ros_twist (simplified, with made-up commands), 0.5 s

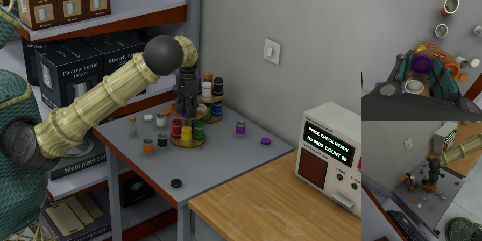R 713 -263 162, -1 -1 -100, 16 99 -1, 45. Base. Camera -626 -1546 1223, 61 60 -51, 70 -71 1

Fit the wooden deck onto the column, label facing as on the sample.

twist: {linear: {x: 0.001, y: 0.000, z: -0.048}, angular: {x: 0.00, y: 0.00, z: 0.00}}
gripper: {position: 0.036}
cmd_vel: {linear: {x: 0.000, y: 0.000}, angular: {z: 0.000}}
